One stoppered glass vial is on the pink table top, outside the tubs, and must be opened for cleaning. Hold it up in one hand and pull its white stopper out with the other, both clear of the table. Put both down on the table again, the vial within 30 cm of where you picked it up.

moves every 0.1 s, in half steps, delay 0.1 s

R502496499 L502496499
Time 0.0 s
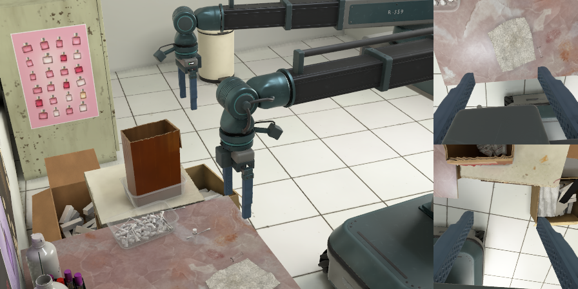C530 R474667604500600500460500592080e499604608 L505667477500600500461500592080e529604487

R503496497499498503500 L499496504499502503500
R507496489499496504494 L497496509498506507494
R513496477497492509500 L494494519496514514500
R519494462492486515491 L490494527494520519495
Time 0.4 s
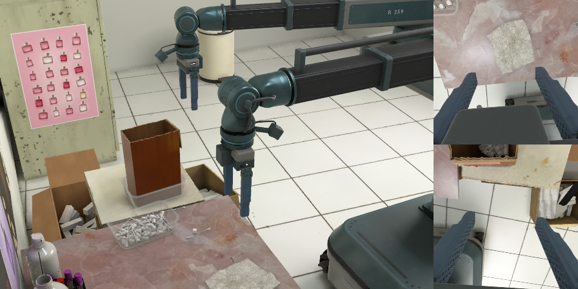C530 R475667602498600499458500591074e501604608 L504667478497600499464500593074e530604488

R526492451488482521500 L488490534493524523500
R530488444487478523494 L485488539494528525495
R532484439485476526500 L485484539494528527500
R533482434484476527494 L484480539497528528495
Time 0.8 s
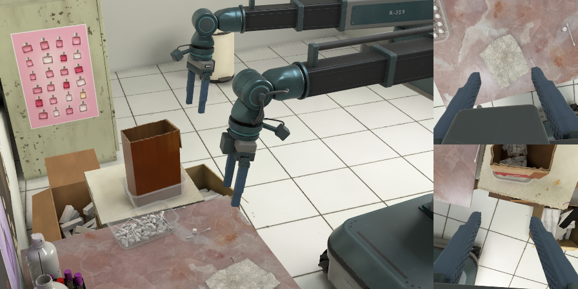C530 R481666590482598488444500583062e517604603 L501665487477597496484500599064e539604498

R534478436483476525500 L485478537497528530500
R532476437480476523494 L485476537499528528496
R532472437480476521500 L485472539501528527500
R532468437479478520494 L484470539501528529495
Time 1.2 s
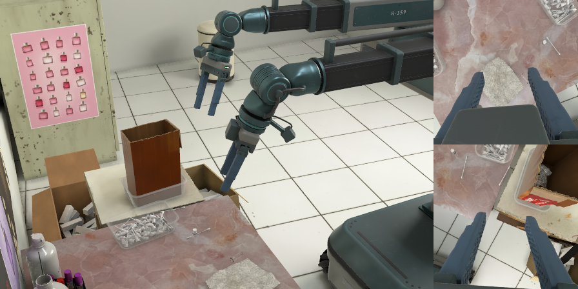C530 R487661576470591471431500572050e531604601 L497661495458591502505500600055e548604502

R532466437477476520500 L485466537503528528500
R532462437477476520494 L485464537505528528495
R532460437477476518500 L485462537507528527500
R534456436476476516494 L485458539507528527495
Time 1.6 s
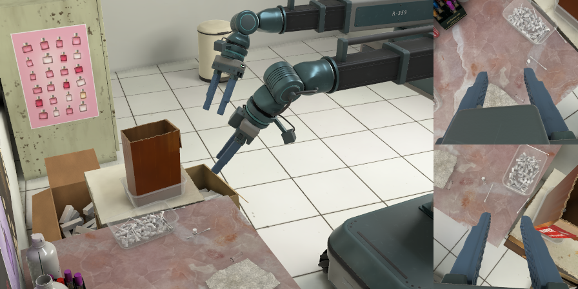C530 R493655565464581454421500561038e539604601 L494656502444582513523500597045e553604503

R534454436474476517500 L484456539509528528500
R534450436473476515494 L484454539511528526494
R531452441475478513500 L485454537513528525500
R527456447477480512500 L487452536512528523500
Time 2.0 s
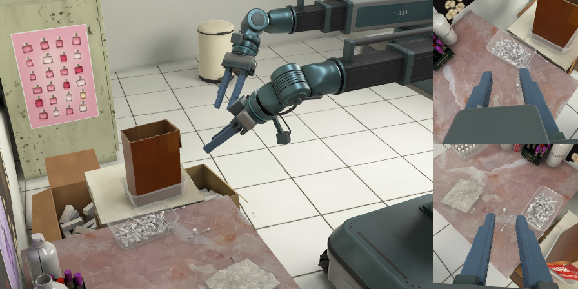C530 R501645550466565432411500545026e546604600 L490646511433567533544500590034e556604500

R520464460482484508500 L489458531511522520500
R515474474487490506500 L492468521509516514500
R508484487492494503500 L496480512505510509500
hold
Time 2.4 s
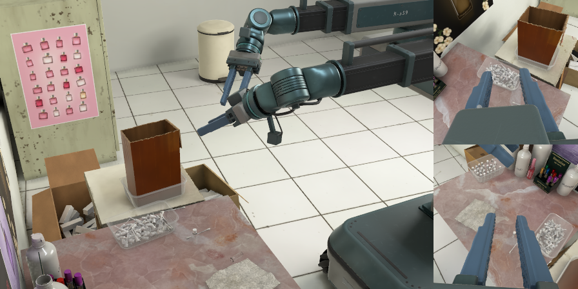C530 R504640544469557424407500538026e547604599 L488640515432558545555500584034e555604497

R502496499
L503496501
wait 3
R503496501 L503496501
hold
hold
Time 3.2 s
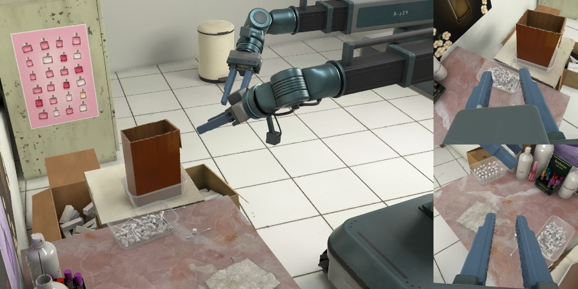C530 R504640543470557423407500537026e547604599 L488640515431557546555500583034e555604497

hold
R503500501 L503498501
R503504501e500508500 L503504501e500508500
R502514499e500518500 L503514501e500518500
R500524500e500528500 L500524500e500528500
R500532500e500534500 L500530500e500534500
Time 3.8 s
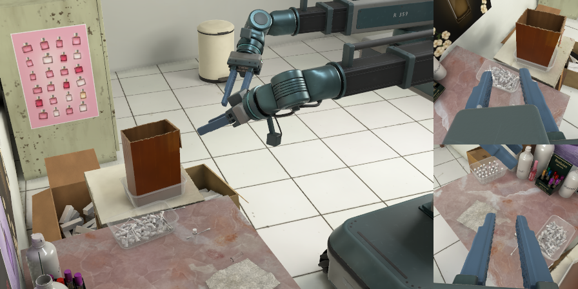C530 R504642543470557423407500537026e547607599 L488642516431557546555500583034e555607497

R503538501e500540500 L502538499e498540501
R503546501e499544498 L503546501e498544501
R503552501e499546496 L503552501e496546501
R500552500e497546497 L501552502e496546501
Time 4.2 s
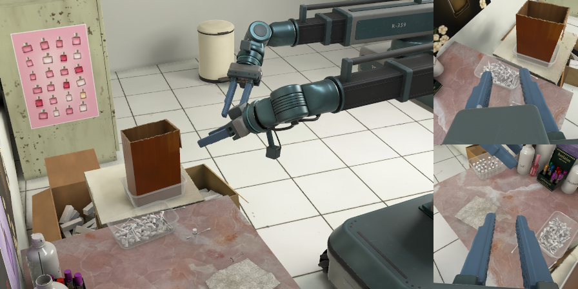C530 R504651543470557424407500537026e547616599 L488651516432557545555500583034e555616497

R500550500e497546497 L500550500e496546501
R503550501e499544498 L502550499e498544501
R503550501e499546498 L502550499e498546501
R502548499e499546498 L503548501e498546501
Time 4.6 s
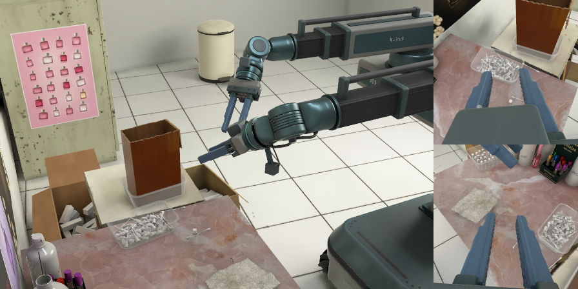C530 R504661543470558424407500537026e547624599 L488661515432558545555500583034e554624497

R502548499e499546498 L503548501e500546500
R502548499e500546500 L503548501e500546500
R501548502e500546500 L500548500e498546501
R501548502e498546501 L500548500e498546501
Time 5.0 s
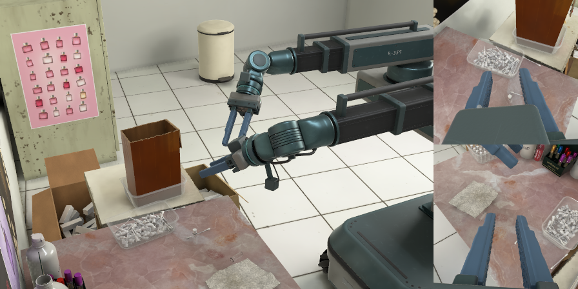C530 R504671543470558424407500537026e547634599 L488671516432558545555500583034e554634497

R501548502e500546500 L502548499e498546501
R502548499e499546498 L502548499e500546500
R502548499e499546498 L502548499e498546501
R502548499e499546498 L501548502e498546501
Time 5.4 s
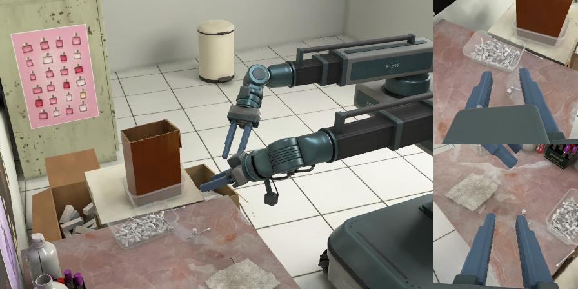C530 R504681543470558424407500537026e547644599 L488681515432558545555500583034e554644497

R501548502e500546500 L501548502e498546501
R501548502e500546500 L500546500e500546500
R500548500e499546498 L502548499e500546500
R502550499e499546498 L502550499e500546500
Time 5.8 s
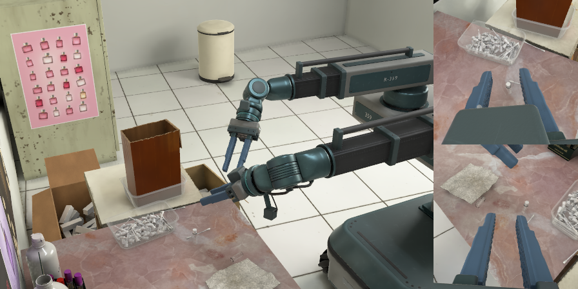C530 R504691544470558424407500537026e547654599 L488691516432558545555500583034e554654497

R502550499e499546498 L503550501e498546501
R503546501e500546500 L501546502e500546500
R501546502e500546500 L500546500e500546500
R501548502e500546500 L502548499e500546500
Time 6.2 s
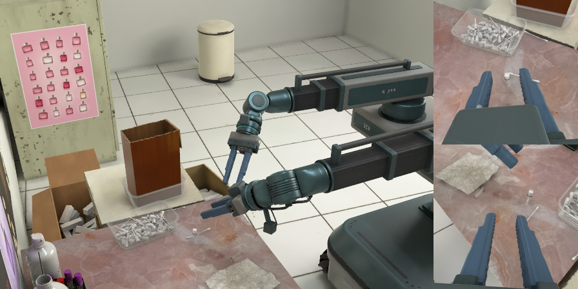C530 R504701543470558424407500537026e547664599 L488701516432558545555500583034e554664497

R500548500e499546498 L502548499e500546500
R502546499e500546500 L503544501e500546500
R502538499e501546502 L500538500e502546499
R502530499e501538504 L500530500e504538499
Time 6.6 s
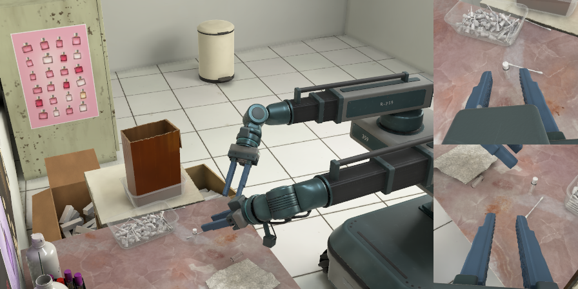C530 R504711543470558424407500537026e547674599 L488711516432558545555500583034e554674497

R501518502e501524502 L500518500e502524499
R501508502e500512500 L503506501e500512500
L503500501
hold
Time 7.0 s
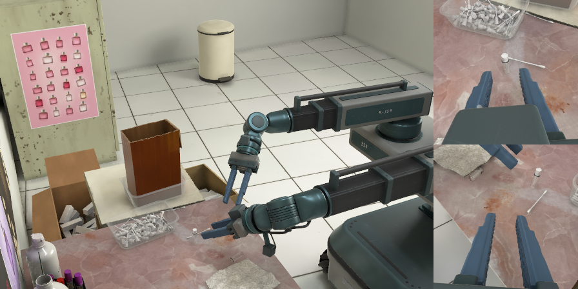C530 R504716544470557423407500537026e547680599 L488716516431557546556500583034e555680497

hold
L493506504496500495500
L484518509494500489500
L474532517490500482500
L467542521484498478500
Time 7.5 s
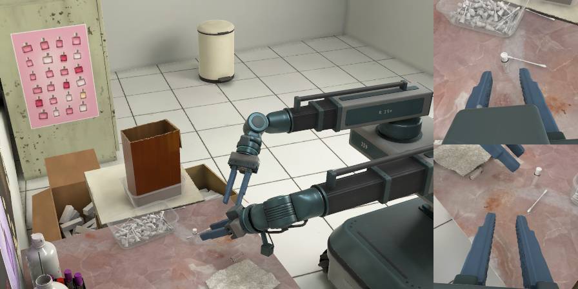C530 R504716544470557424407500537026e547680599 L487718517434560545556500583034e552680498

L467544521484500476500
L472536518485500480500
L483522512491500486500
L492510507495500491500
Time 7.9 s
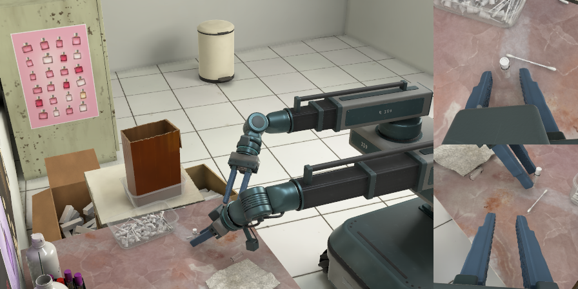C530 R504716544470557424407500537026e547680599 L480727521444574537555500583034e539680505

R502496499 L497504503
hold
hold
L502496499500500500466
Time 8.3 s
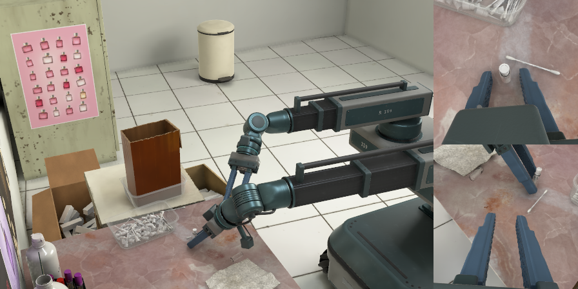C530 R504716543470557423407500537026e547680599 L479728522447577535555500583034e536680507

hold
hold
hold
hold
hold
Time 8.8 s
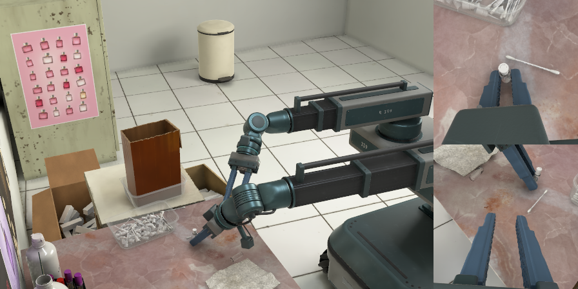C530 R504716543470557423407500537026e547680599 L479728522447577535555499583013e536680507

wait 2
R500492500 L500492500
R500480500e500484500 L500480500e500484500
R500464500e500468500 L500464500e501468502
R503450501e501458502 L503448501e504458499
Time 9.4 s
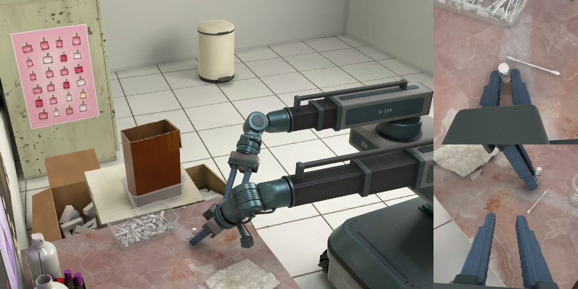C530 R504714543470557423407500537026e547679599 L479727522447577535555499583012e536679507

R503440501e501454504 L503438501e508454497
R502436499e502454506 L502436499e508454497
R500442500e501454502 L500440500e504454499
R500446500e500454500 L500444500e502454499
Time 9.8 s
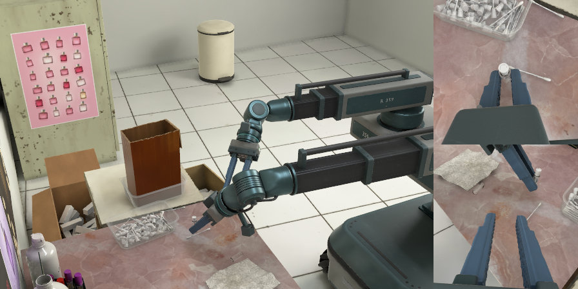C530 R504704543470555422407500537026e548669600 L479717522446576536555500583012e537669506

R501452502e499454498 L500450500497500497500e499454503
R503462501e499458496 L502460499e495458504
R502480499
hold
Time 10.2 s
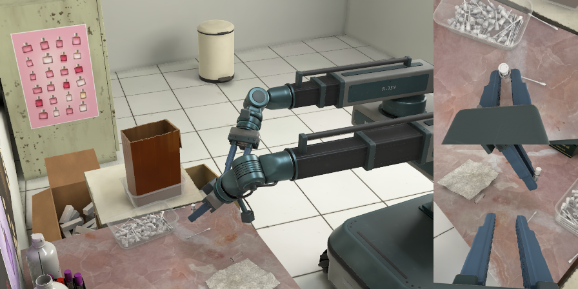C530 R504695544470557423407500537026e547659599 L479708521447577535555500583012e537659507

hold
hold
hold
R497496497500496500500 L504496501500504500500
R492496490500492500500 L506496498500510500500
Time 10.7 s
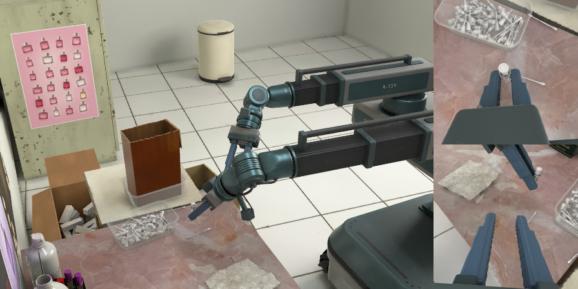C530 R504695543470557423407500537026e547659599 L479707521447577535555500583012e536659507

R485498480500484500500 L511496496500518500500
R478498472501478502500 L517496494500526500500
R471500463503472501500 L523494492501532502500
R468500456502468499500 L527496491501538502500
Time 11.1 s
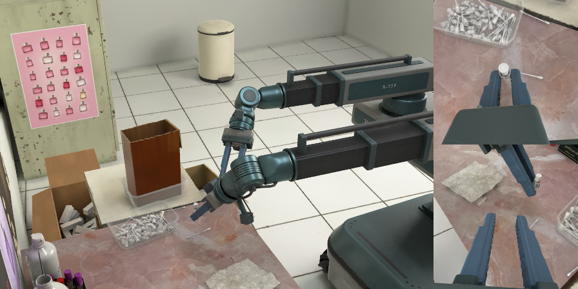C530 R501695540478557421404500527026e539659597 L481707521452577541565500576012e536659503

R466500454502466499500 L527496491500540500500
R467498456502466499500 L525496492500538500500
R470498459500470500500 L522496491500534500500
R476498466500474500500 L520496491500530500500
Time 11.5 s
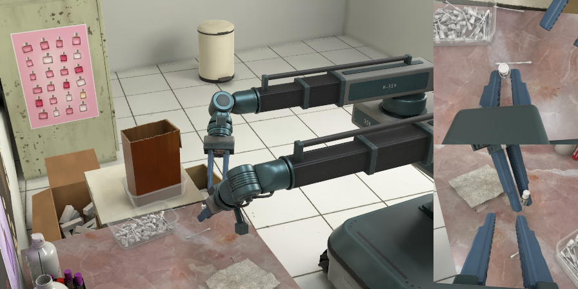C530 R494695530497558419400500503026e520659589 L486707519464577553583500556012e533659495

R484498476500482500500 L516496497500522500500
R489496487500490500500 L510496499500514500500
R496496495
L502496499500502500500
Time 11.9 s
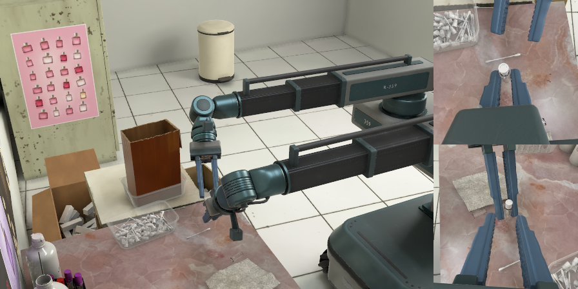C530 R490696525509558419401500489026e508659584 L489707518474577558591500541012e530659491

hold
hold
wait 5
R501498496
R500500487503498501500
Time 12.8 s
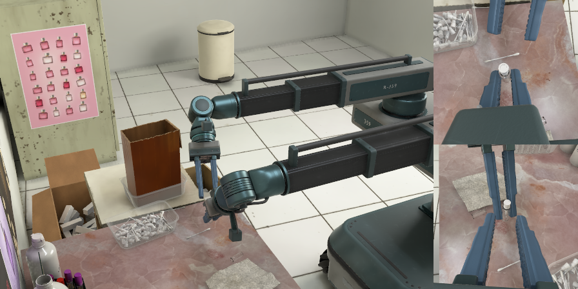C530 R489696524509558419401500489026e508659583 L489707518474577559592500540012e529659490

R503502478
R503502472504500501500
R504502469504500501500
R504502473
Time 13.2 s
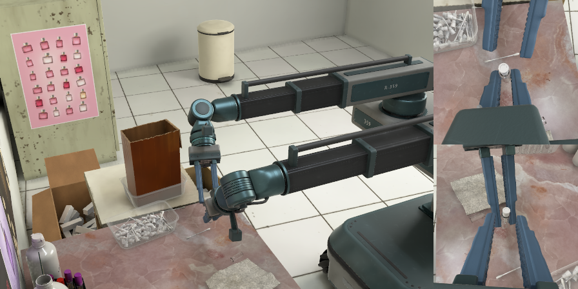C530 R490697519509560421401500488026e508659579 L489707518474577559592500540012e529659490

R503500482503500501500
R501500491
R501498496
hold
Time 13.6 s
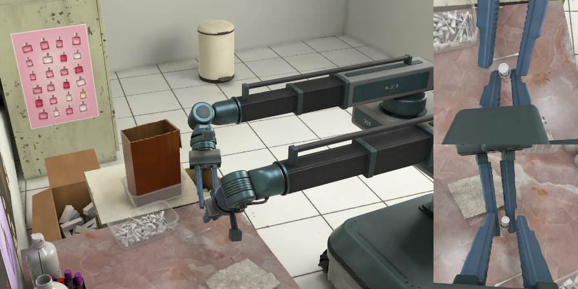C530 R490698516509562422401500488026e508659575 L489707518474577559592500540012e529659490

R502496499500500500474
hold
hold
hold
hold
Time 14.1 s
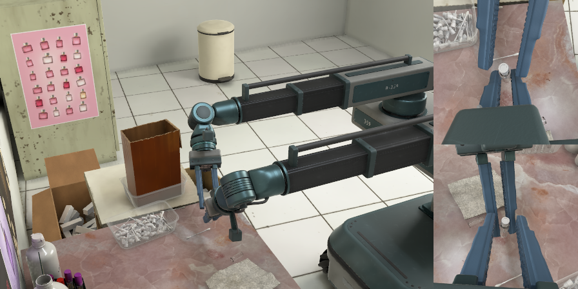C530 R490698516509562422401500488024e508659575 L489707518474577559592500540012e529659490

hold
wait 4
R501494502
R501492502497500499500 L502498499497500499500
R501490502496500499500 L502502499496500499500
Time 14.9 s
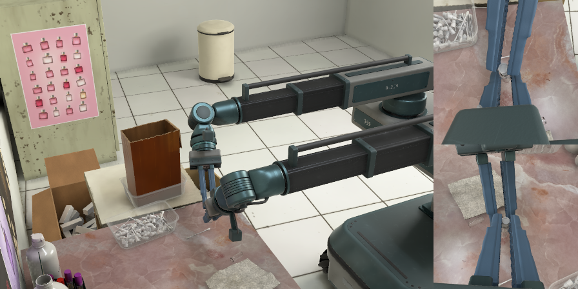C530 R490698516509562422401500488009e508659575 L489707518474577559592500540012e529659490

R501488502496500499500 L502504499496500499500
R501484502493500498500 L502504499493500498500
R501482502493500498500 L501506497491500499500
R501480502491500499500 L501506497491500499500
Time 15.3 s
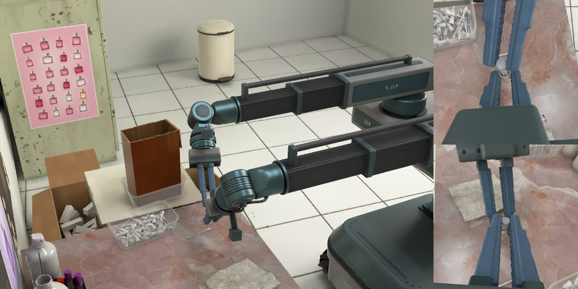C530 R490696516510559420401500488009e508659576 L489709517475579556592501540012e529659491

R501482504491500499500 L501506497491500499500
R501482504493500498500 L501506497493500498500
R501484504493500498500 L501504497493500498500
R501488502 L501502497
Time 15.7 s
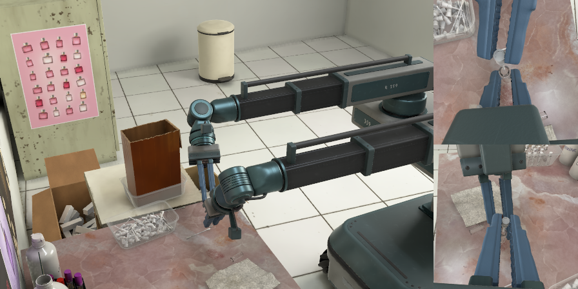C530 R490693517510554417401501488009e507659578 L489711517476582551592502540012e529659494

R501492502497500499500
hold
hold
L502496499500500500500
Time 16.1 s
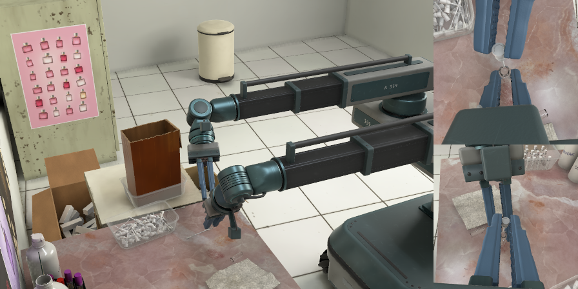C530 R490692517511552415401502488009e507659579 L490711516477584550592502540012e528659494

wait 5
R498498513
R497500528503500501500
R500510551507500502500 L498496501500496500500
R508520567513502502500 L497494503500492500500
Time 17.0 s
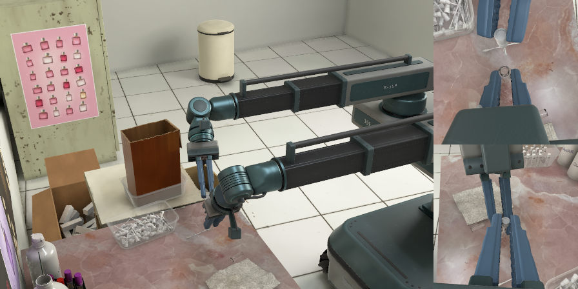C530 R489692521511553416401501488009e507659581 L490711516476583550592502540012e528659494

R520538573522508503500 L492492507503486501500
R533550567531514504500 L487490506505480503500
R538552551533516504500 L484490508505474503500
R535542535530514503500 L482488510505470503500
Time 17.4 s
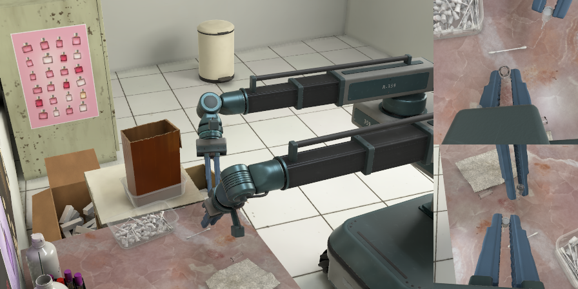C530 R494701535504567426400500495009e514659589 L487711517470582548586502551012e530659495

R525528519522510501500 L480488511505468503500
R516516510514510497500 L480488511506468504500
R508506504508522485500 L480488511506470504500
R505500503503538470500 L480488511506470504500
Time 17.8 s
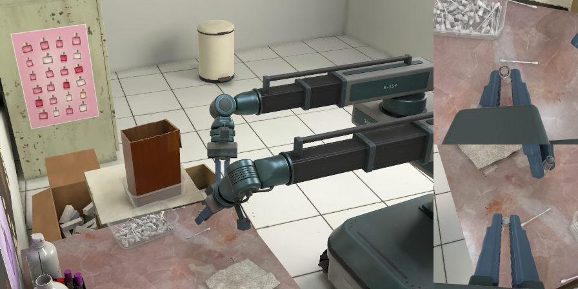C530 R498707539498577436400502505009e523659588 L483709520458580543572501569012e533659500

R503496501499558452500 L482488508504472505500
R502496499496576438500 L485490507503476503500
R500496500498584431500 L491492505503482503500
R502496499497588427500 L495494504503488501500
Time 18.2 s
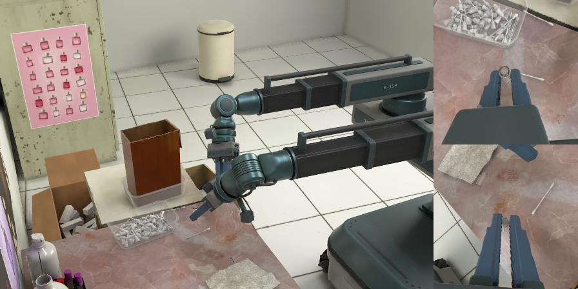C530 R498707539498577436426542553009e524659588 L479707521448577536557500582012e536659506

R502496499497588427500 L499494503
R502496499497588427500
R500496500497588427500 L500496500
R501496502497588427500
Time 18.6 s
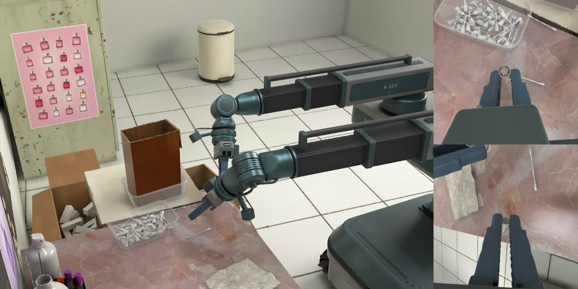C530 R498707539498577436499564577009e524659588 L479707522447577536555500583012e537659507

R501496502497588427500
R502496499497588427500
R502496499497588427500
R502496499497588427500
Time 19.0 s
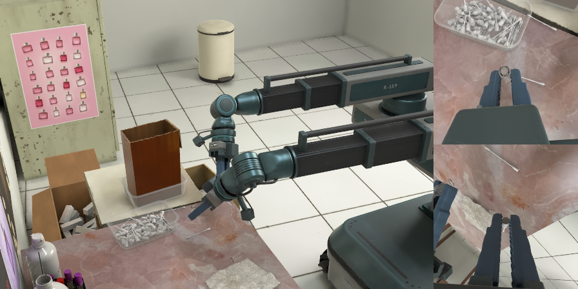C530 R498707539498577436573544552009e524659588 L479707522447577536555500583012e537659507

R501496502499582433500
R500496500499572441500
R500496500498554456500
R502496499499534471500
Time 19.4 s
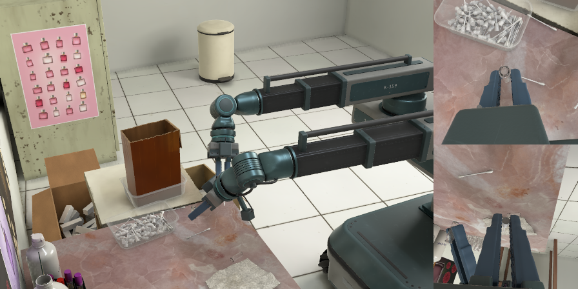C530 R498707539499577436599509509009e523659588 L479707522447577536555500583012e537659507

R503496501499516485500
R503496501501506496500
R500496500
hold
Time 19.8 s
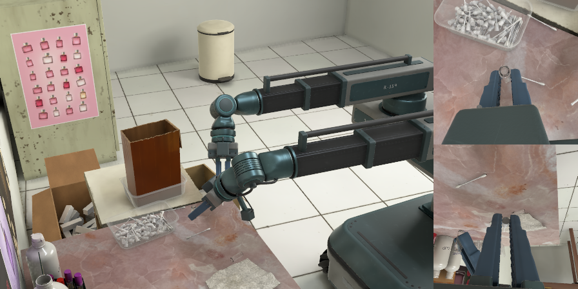C530 R498707539499577436600500498009e524659588 L479707522447577536555500583012e537659507

R500498500
R503506501e500508500 L502506499e501508502
R502520499e500524500 L502520499e501524502
R502538499e499538498 L500538500e499538503
